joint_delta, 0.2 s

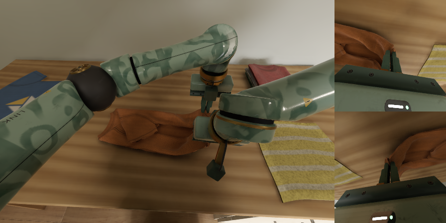R joints 123 30 -111 139 -133 91 -91, 400 -101 893, 34 1 -94, 6 100 3, 5. L joints 95 -9 -77 66 120 -119 -73, 514 -108 894, -3 -6 -100, -10 -99 6, 4. Torso joints 221. Base. Head 3 50. Camera 196 4 1250, 64 3 -77, 5 -100 0

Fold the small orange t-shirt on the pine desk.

R522465550462569514478499 L525551516546561476515499 B500500500 E500500
